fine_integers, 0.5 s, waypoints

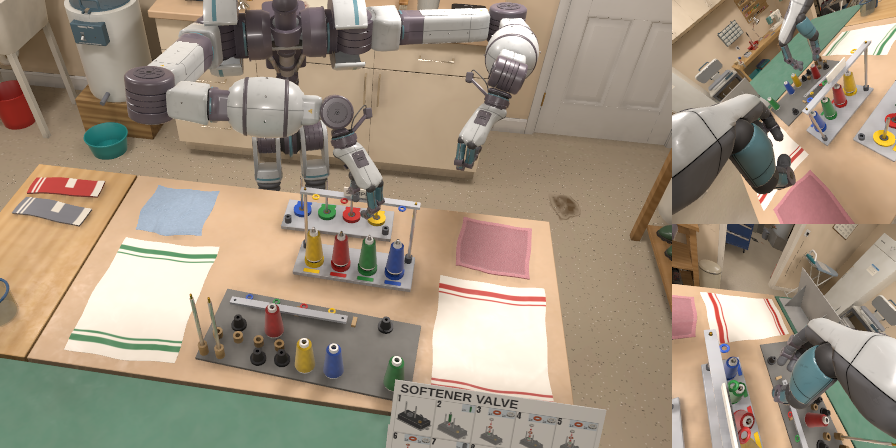R 625 151 310, -5 -4 -100, 90 44 -6, 36, tips 22 28 153, 34 85 155, 9 84 154. L 524 454 335, 0 0 -100, -77 64 0, 15, tips 24 -33 134, 26 -82 136, 8 -55 93. Base. Camera 1786 -71 1372, -71 9 -69, 12 99 1
62461,15140,31040,-16472,-26443,927,3584,2150,2838,15308,3367,8482,15479,892,8441,15442,52372,45414,33518,-13324,28445,38,1464,2376,-3345,13357,2557,-8245,13557,846,-5453,9287,0,0,0

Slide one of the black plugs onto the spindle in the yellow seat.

76180,18527,17228,-17788,-25679,116,3399,2153,3111,15309,3367,8588,15482,892,8548,15445,52405,45417,33496,-13328,28456,34,1465,2386,-3300,13342,2527,-8240,13546,845,-5460,9304,16,-3,0
